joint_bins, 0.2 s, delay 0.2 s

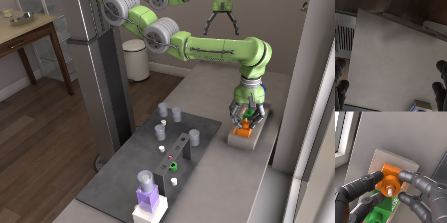R joints 10 30 21 44 141 116 -64, 619 -291 841, 0 0 -100, -97 -25 0, 21, tips 18 -18 147, 18 19 147, -18 18 147, -18 -18 147. L joints 13 -34 81 67 127 152 -62, 427 233 945, 3 -17 -99, 99 17 0, 126, tips 18 74 147, 18 -74 147, -18 -74 147, -18 74 147. Torso joints 741. Base. Camera 662 -1070 1453, -31 74 -59, 94 34 -6

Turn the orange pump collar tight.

128 126 134 122 129 126 61 17 128 130 128 128 127 128 128 126 128 128 130 128 128 128 128 128 128 128 128 255 128 128 128 128 128 128 128 128 128 128 128 128 128 128 128 128
